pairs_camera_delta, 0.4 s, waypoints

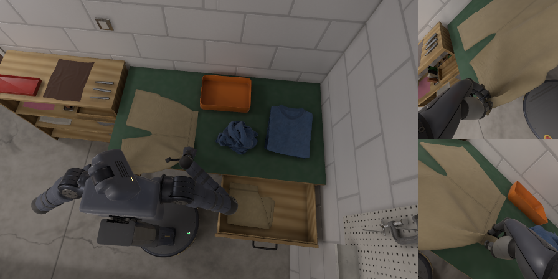R -132 112 1558, 0 44 90, 5 -90 44, 0, tips 15 53 121, 20 69 126, 5 68 125, -13 63 121, -27 65 109. L -555 180 1525, -2 64 77, -4 77 -64, 0, tips 17 -53 121, 21 -66 125, 4 -63 125, -13 -61 121, -28 -63 109. Base. Camera 2361, 0 -36 -93

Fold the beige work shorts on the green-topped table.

R: position x=-4 y=+17 z=-6 rotation rx=-0.5 ry=+0.4 rz=+0.5 grip=-1 thumb thumb_x=+5 thumb_y=+32 thumb_z=-23 index index_x=+0 index_y=-26 index_z=-10 middle middle_x=+0 middle_y=-11 middle_z=-4 ring ring_x=+0 ring_y=+1 ring_z=+0 little little_x=+0 little_y=+0 little_z=+0 | L: position x=-6 y=+10 z=-4 rotation rx=-1.3 ry=+0.1 rz=+1.0 thumb thumb_x=+4 thumb_y=-32 thumb_z=-23 index index_x=-1 index_y=+23 index_z=-9 middle middle_x=+1 middle_y=+11 middle_z=-4 ring ring_x=+0 ring_y=+0 ring_z=+0 little little_x=+0 little_y=+0 little_z=+0 | base forward=+0 left=+0 turn_left=+0.0
